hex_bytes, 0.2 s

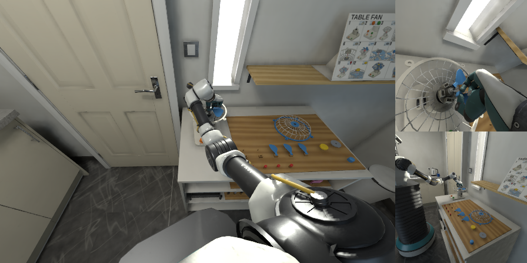R 88 536 653, 2 100 1, 63 -2 78, 0, tips 18 36 106, 18 58 108, 7 45 64, -10 43 56, -22 42 51. Base. Head -26 47. Camera 705, 0 74 67, 100 -1 0

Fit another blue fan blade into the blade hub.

8087FE82E800800800FED800800800800800800800800800800800800800800800800800800800800
